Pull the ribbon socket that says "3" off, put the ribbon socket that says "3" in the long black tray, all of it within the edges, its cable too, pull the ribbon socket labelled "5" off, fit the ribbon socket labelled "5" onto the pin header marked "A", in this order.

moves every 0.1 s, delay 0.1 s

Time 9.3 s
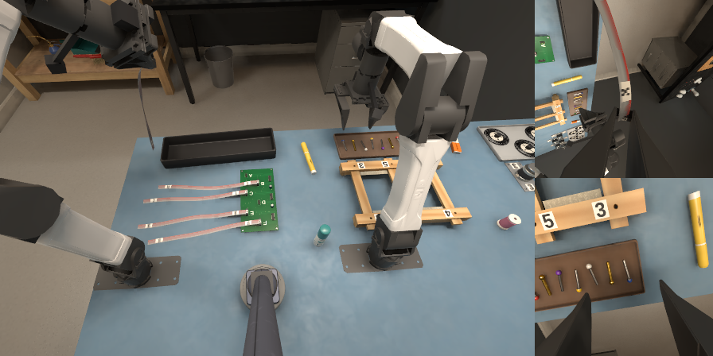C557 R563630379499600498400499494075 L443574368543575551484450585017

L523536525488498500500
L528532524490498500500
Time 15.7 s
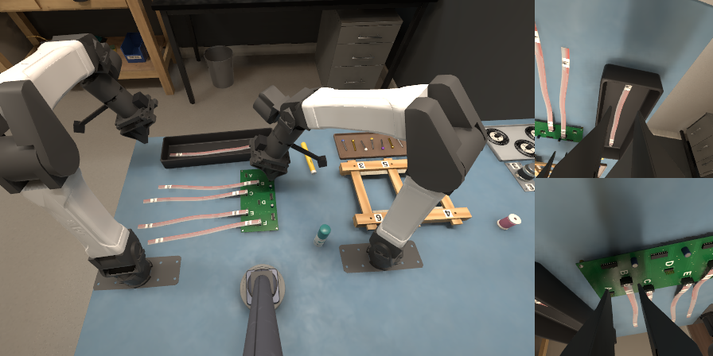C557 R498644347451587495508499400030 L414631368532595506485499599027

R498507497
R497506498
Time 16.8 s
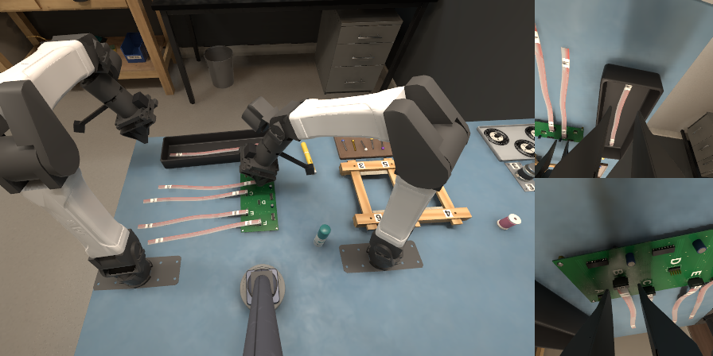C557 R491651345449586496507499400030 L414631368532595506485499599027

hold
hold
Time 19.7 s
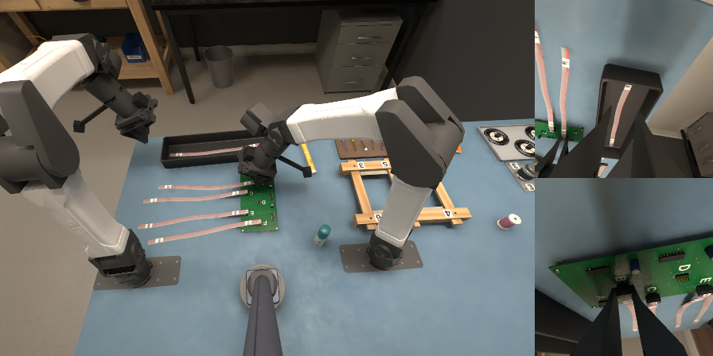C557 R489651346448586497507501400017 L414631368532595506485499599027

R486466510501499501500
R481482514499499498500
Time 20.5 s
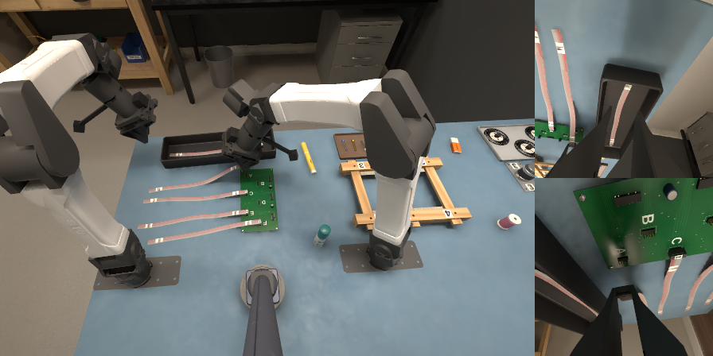C557 R480645354448586497507501400017 L414630368532595506485499599027

R501516498
hold
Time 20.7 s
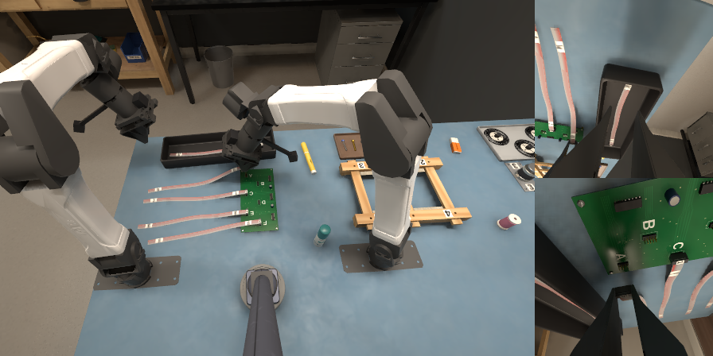C557 R480646353448586497507501400017 L414630368532595506485499599027

R500510499500499499500
hold
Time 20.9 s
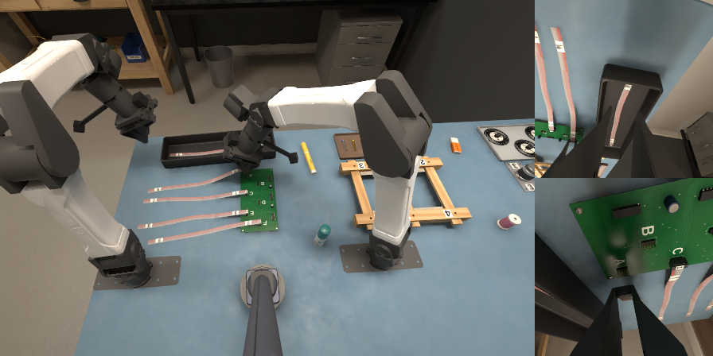C557 R480647353448586497507501400017 L414630368532595506485499599027

hold
R500512498499500499500
R500514498499501499500
R500517497
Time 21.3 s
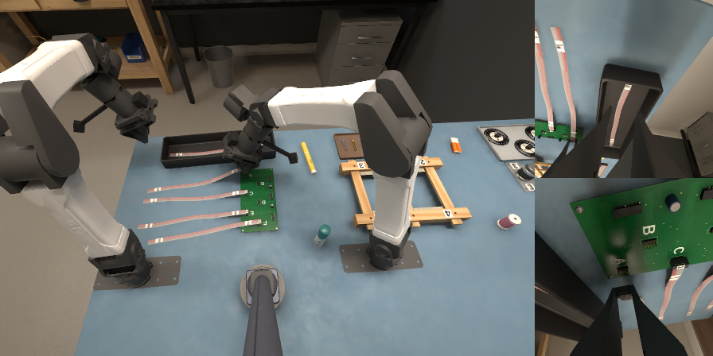C557 R480647353448586497507501400017 L414630368532595506485499599027

R500518496499501499500
hold
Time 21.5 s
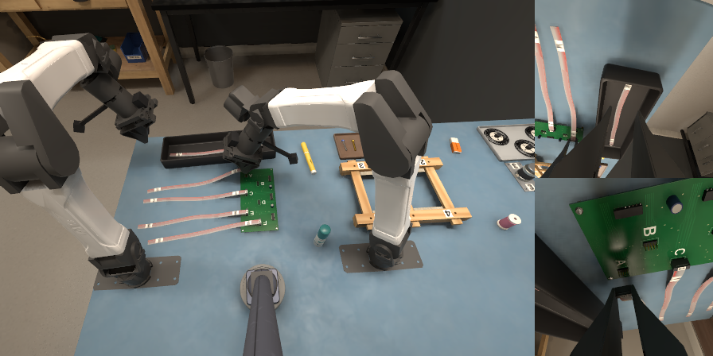C557 R480648353448585497507501400017 L414630368532595506485499599027

R499513497
hold
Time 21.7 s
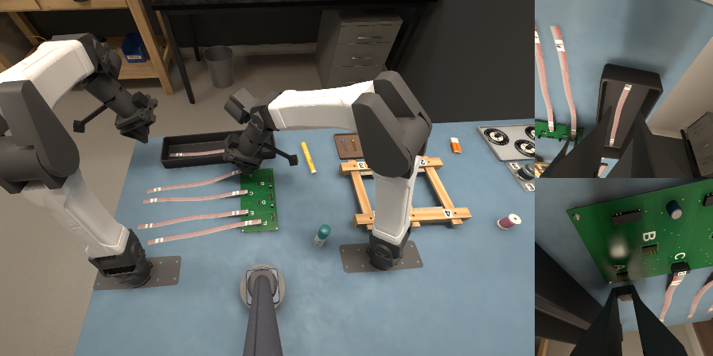C557 R480649353448586497507501400017 L414630368532595506485499599027

hold
hold
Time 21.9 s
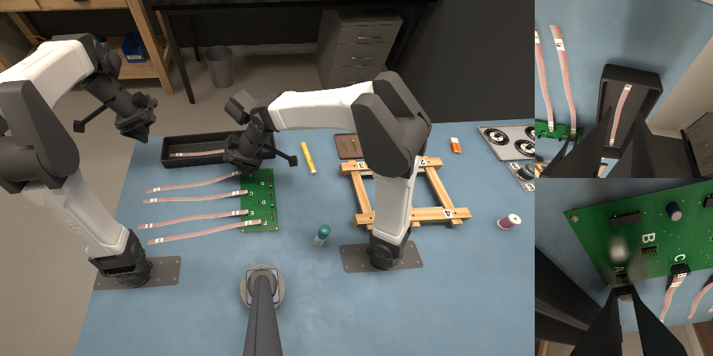C557 R480649353448585498507501400017 L414630368532595506485499599027

hold
R503510502
R505510505500500499500
hold
R504510504
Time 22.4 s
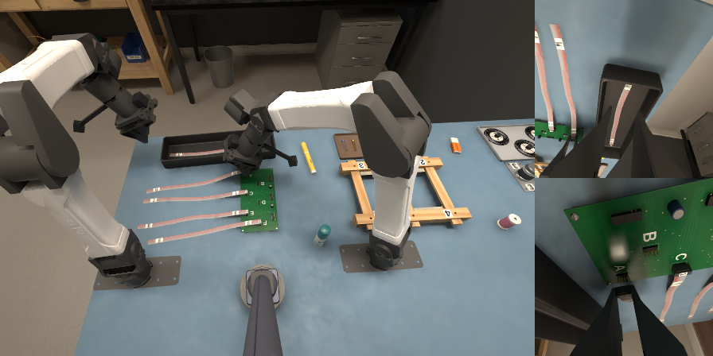C557 R480649354448585498506501400017 L414630368532595506485499599027

hold
hold
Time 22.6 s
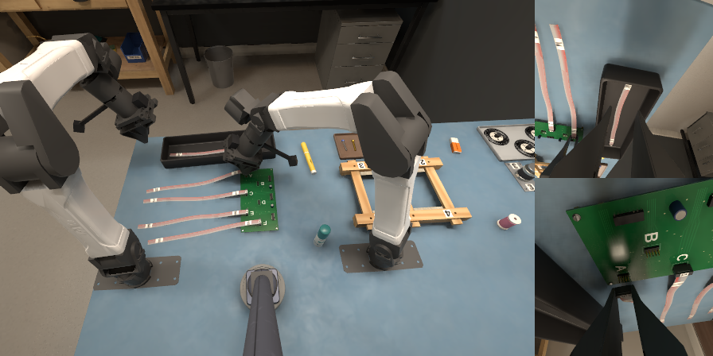C557 R480650354448585498506502400017 L414630368532595506485499599027

hold
hold
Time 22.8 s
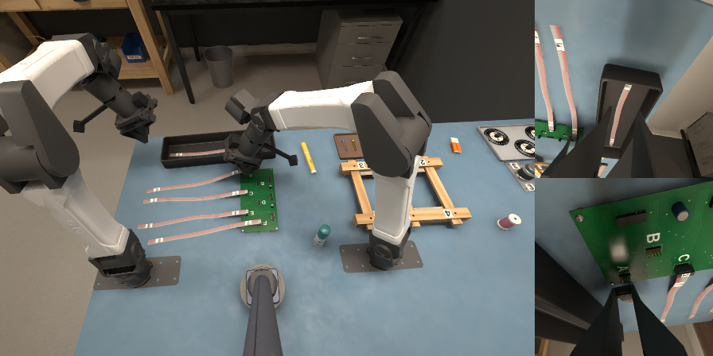C557 R480650354448585498506502400017 L414630368532595506485499599027

R503511495498500498500
R503512490497500497500
hold
R503510491497500497500
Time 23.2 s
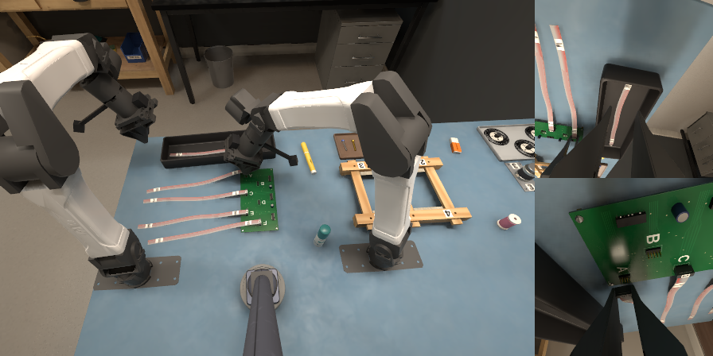C557 R480650353448585498507501400017 L414630368532595506485499599027

hold
hold
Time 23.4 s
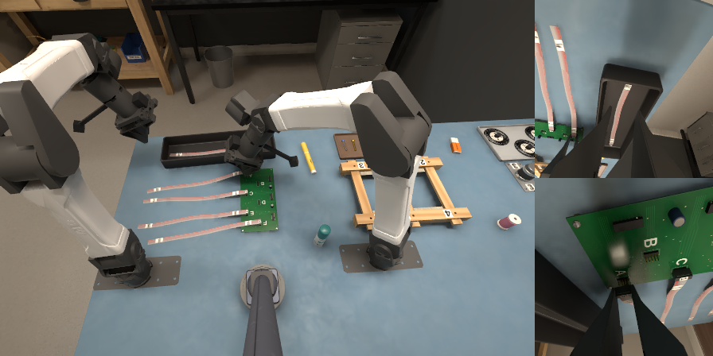C557 R480650353448586497507501400017 L414630368532595506485499599027

R503509495
hold
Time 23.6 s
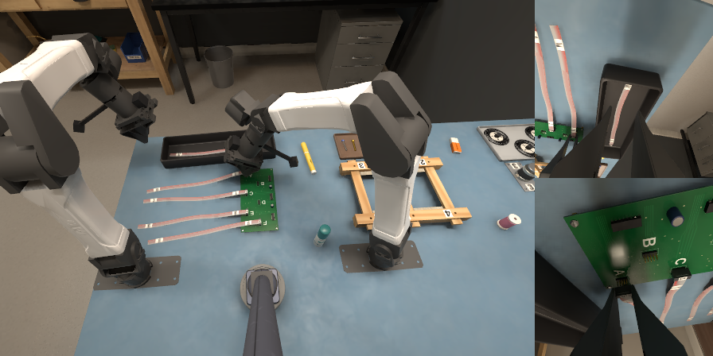C557 R480650353448586497506501400017 L414630368532595506485499599027

R503508496
R500505498498501498500
R497502500499501499500
R496501500
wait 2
R496500501500499500500
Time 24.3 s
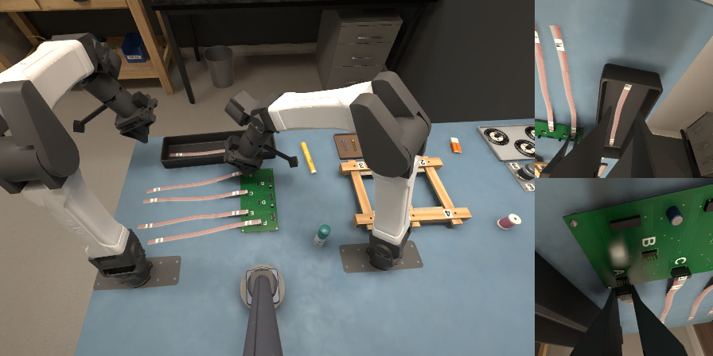C557 R480650353448585497506501400017 L414630368532595506485499599027

R497499501501498500500
hold
R497499501
hold
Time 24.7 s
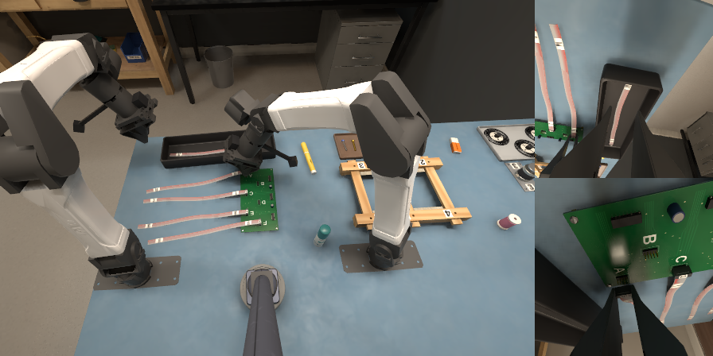C557 R480650353448585498507501400017 L414630368532595506485499599027

hold
R498499504501500500500
R499499507
R499499508
R499499507
hold
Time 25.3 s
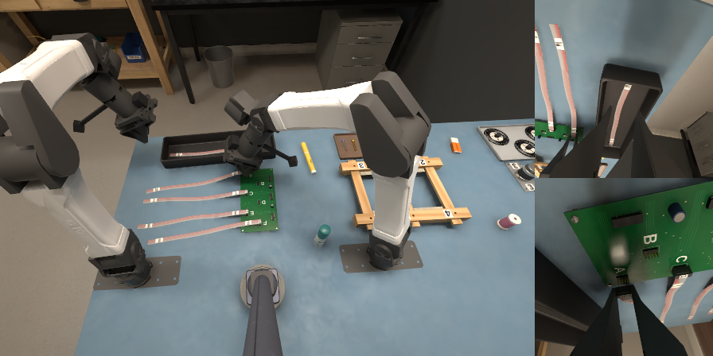C557 R480650354448585498507502400017 L414630368532595506485499599027

hold
hold
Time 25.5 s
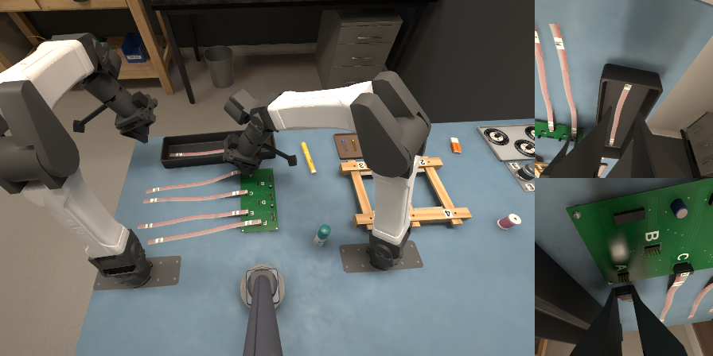C557 R480649354448585498507502400017 L414630368532595506485499599027

R503505502499500498500
R506509500
R507510499
hold
R506510499
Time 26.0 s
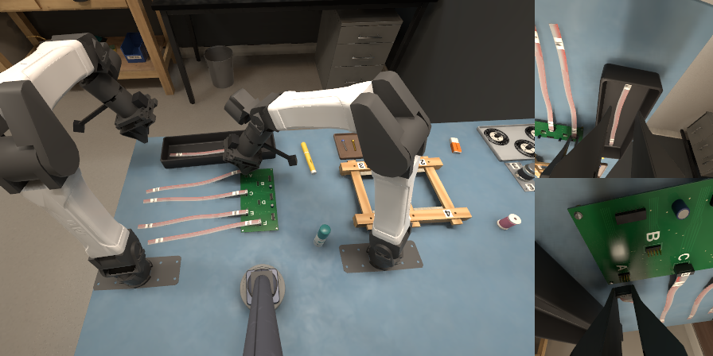C557 R480650354448585498507502400017 L414630368532595506485499599027

R504508500499500498500
hold
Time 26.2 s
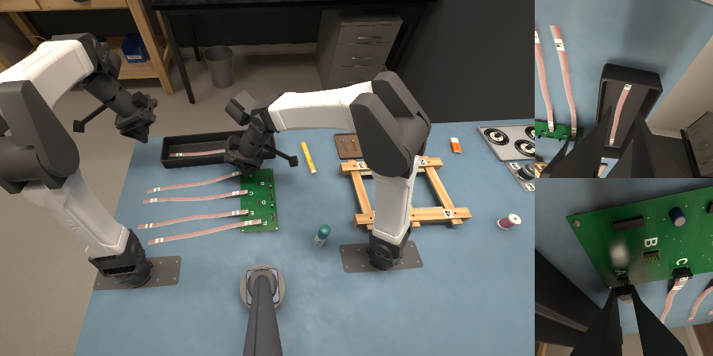C557 R480650353448586497507501400017 L414630368532595506485499599027

hold
R499504500500499499500
R496503498
R495502498500498500500
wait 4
R496502500
R495501500
R495501500501499500500
hold
hold
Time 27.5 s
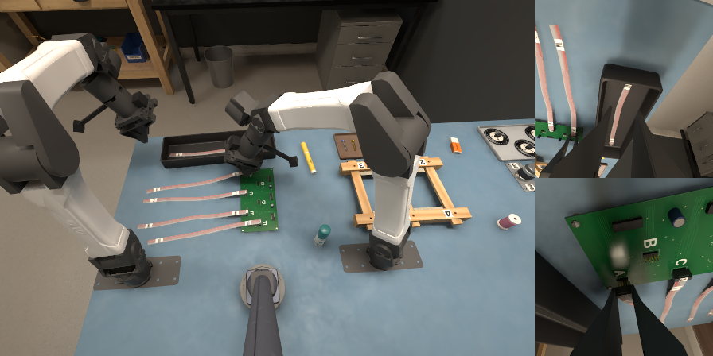C557 R480650353448586497507501400017 L414630368532595506485499599027

hold
hold
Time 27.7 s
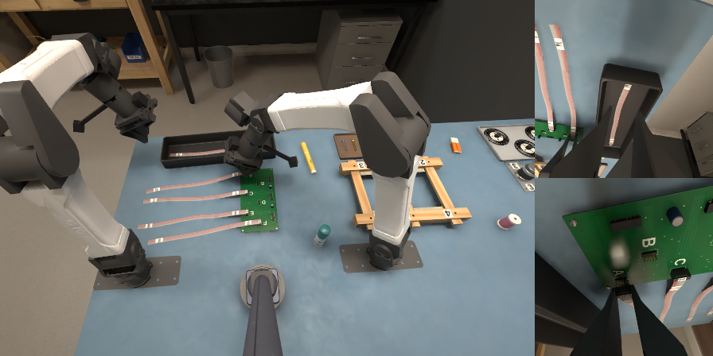C557 R480650353449586497508501400017 L414630368532595506485499599027

R497501503
R497501504502500499500
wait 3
R497501503
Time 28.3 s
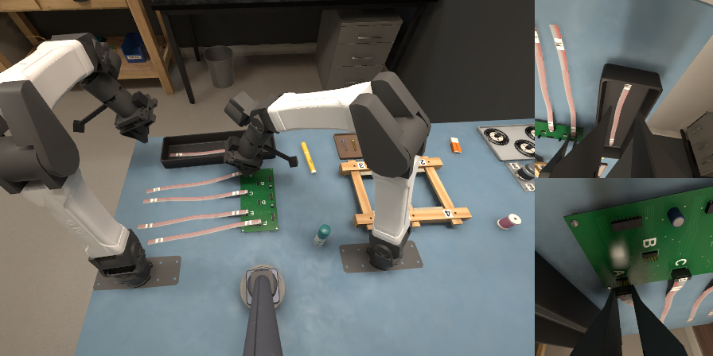C557 R480650353449586498507502400017 L414630368532595506485499599027

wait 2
R497504501500499499500
R498506500
R499508500499499498500
R499510500
R499511500
R499512499
hold
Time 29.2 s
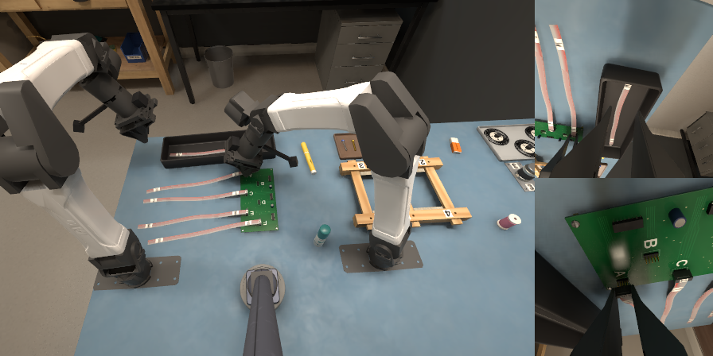C557 R480651353449586498507502400017 L414630368532595506485499599027

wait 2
R511521493496500493500
R522531487494501489500
R535543480491501483500
R547554473489502478500
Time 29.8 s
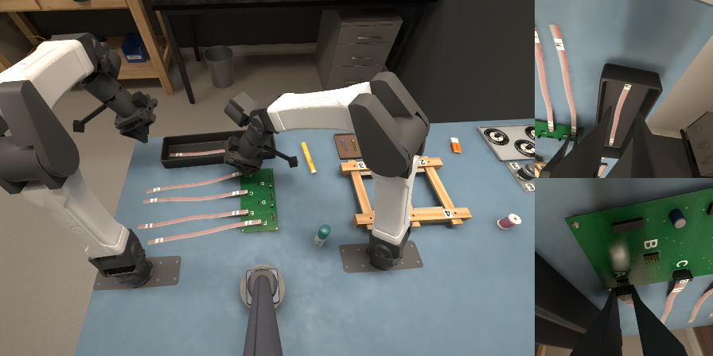C557 R480651353449586498507501400017 L414630368532595506485499599027

R555559468487502474500
R560561465485502472500
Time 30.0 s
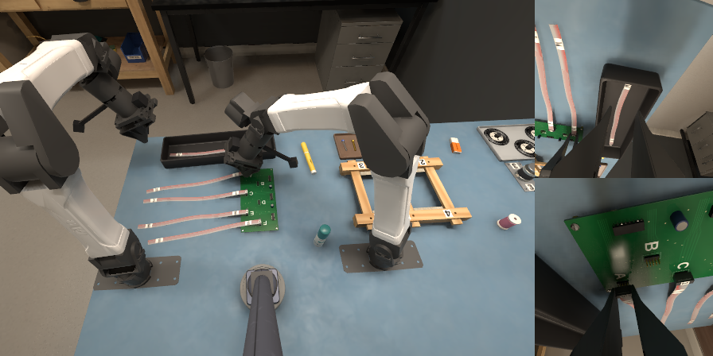C557 R481652353449586498507502400017 L414630368532595506485499599027

R560560465485502471500
R558556467485502472500
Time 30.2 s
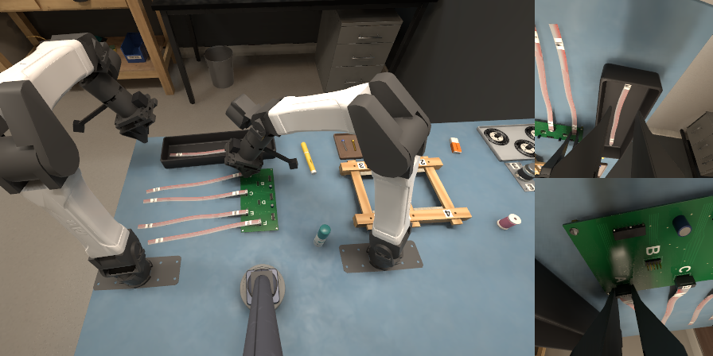C557 R480652353448585499507503400017 L414630368532595506485499599027

R549548471487502476500
R539539477490501481500
R528530483493501486500
R518521489495501491500
R510510494497500495500
R503500499499500499500
R495489503502499503500
R487480506504499507500
R486478507
R487480506
R492488503502499504500
R498497500500500501500
R499499500500500500500
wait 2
R499498500500500500513
hold
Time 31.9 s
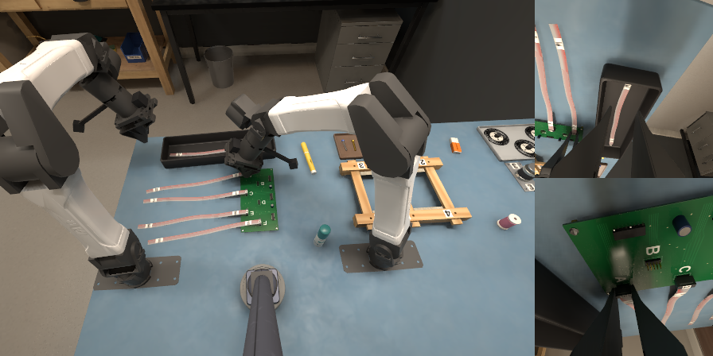C557 R480652353448585499507503400021 L414630368532595506485499599027

hold
hold
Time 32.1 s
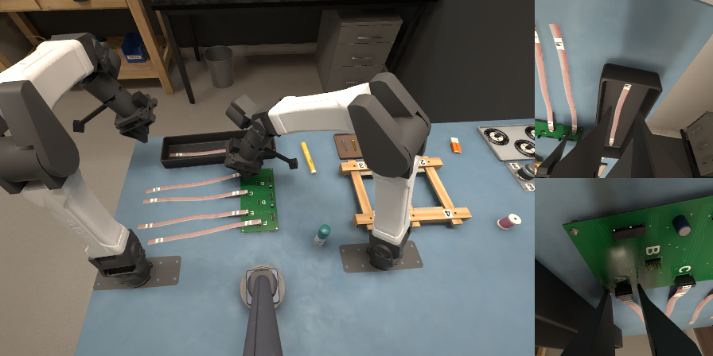C557 R480652353448585499507503400030 L414630368532595506485499599027

R498492500501500501500
R497480501502500502500
R498467503502500503500
R502454504
R512447505502500504500
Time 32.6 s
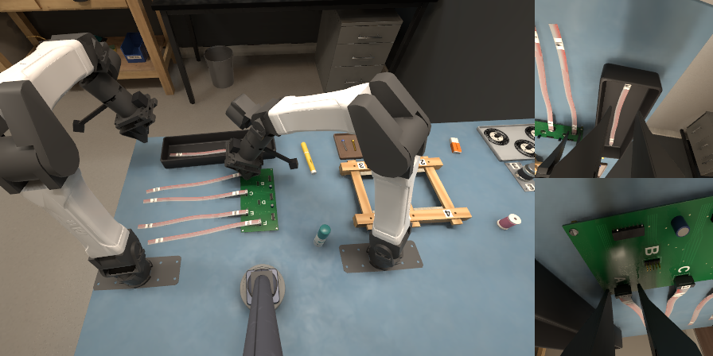C557 R481651353448586498507502400030 L414630368532595506485499599027

R530452502501500502500
R548462500499499500500
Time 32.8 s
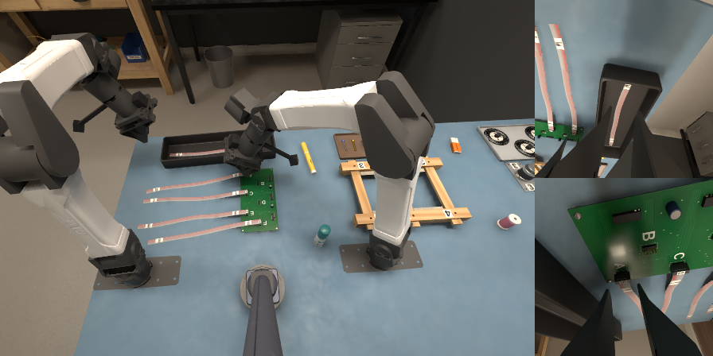C557 R481644354446584500506504400030 L414630368532595506485499599027

R560472498
R562481495
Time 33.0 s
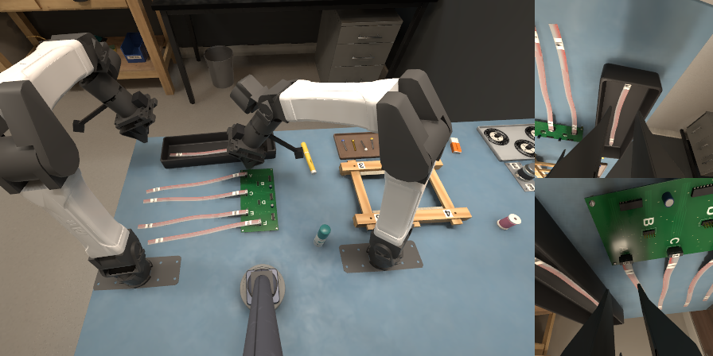C557 R487637356445583502505506400030 L414630368532595506485499599027

R557487492496497497500
R545489491
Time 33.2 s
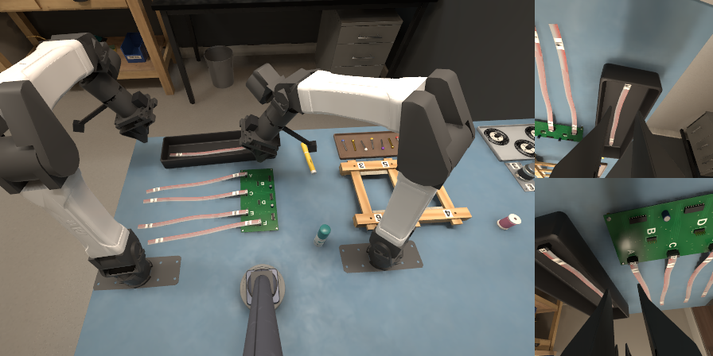C557 R496634357446584503504506400030 L414630368532595506485499599027

R532491491
R521494491
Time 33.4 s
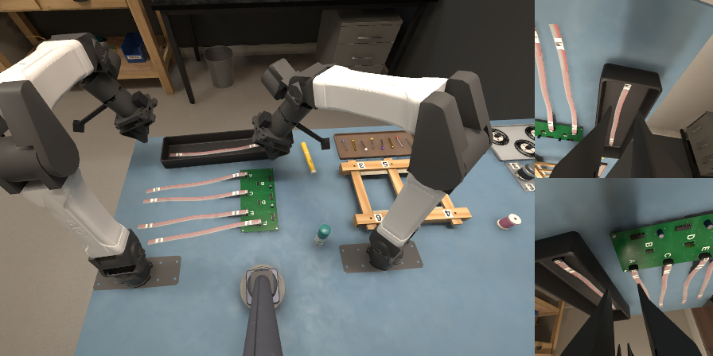C557 R502632357447585502504505400030 L414630368532595506485499599027

hold
hold
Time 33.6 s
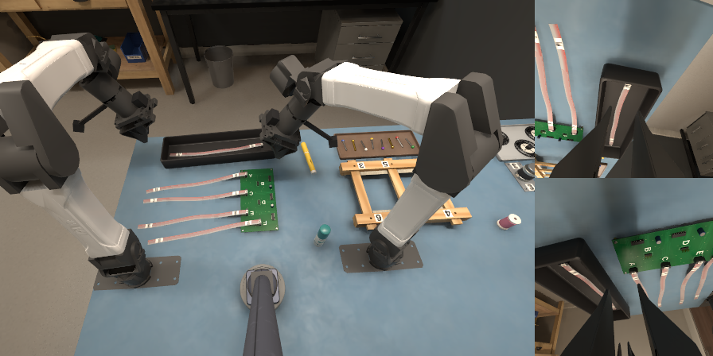C557 R505631357447585501505504400030 L414630368532595506485499599027

hold
R504499493
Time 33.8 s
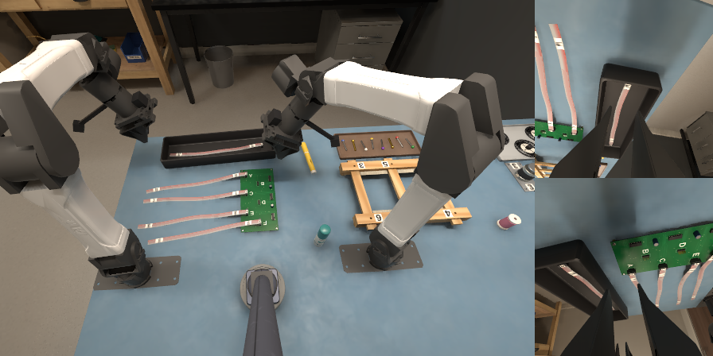C557 R505631357447585500506504400030 L414630368532595506485499599027

R504499494
hold
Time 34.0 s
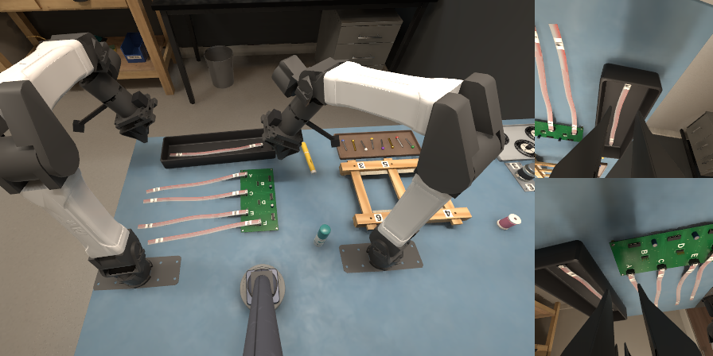C557 R505631356447585500506504400030 L414630368532595506485499599027

hold
hold
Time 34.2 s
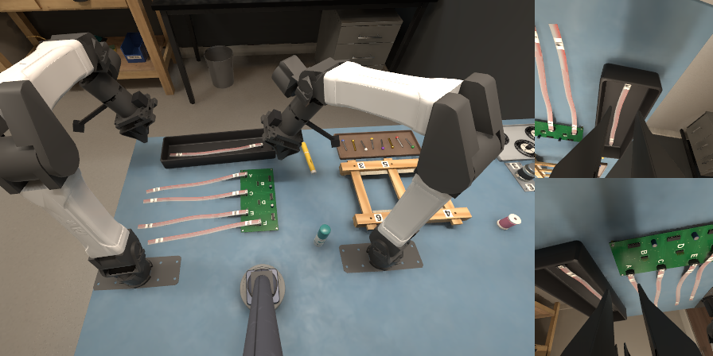C557 R505632356447585500506504400030 L414630368532595506485499599027

hold
hold
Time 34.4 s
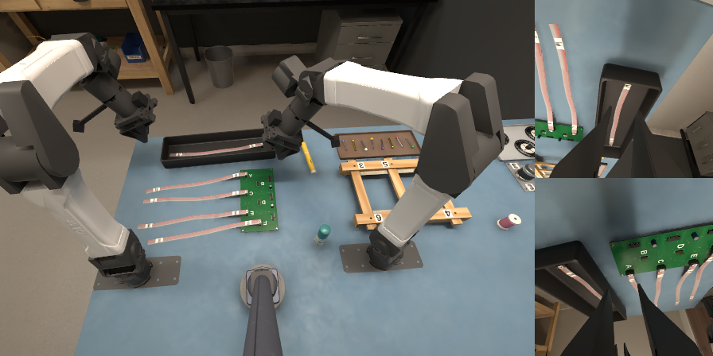C557 R505632356447585500506504400030 L414630368532595506485499599027

hold
hold
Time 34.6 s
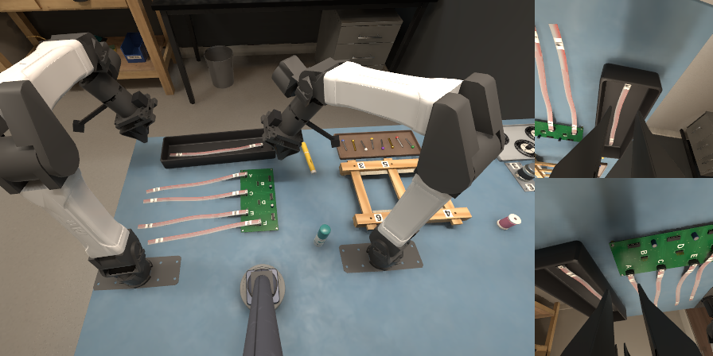C557 R505632356447585500506504400030 L414630368532595506485499599027

done
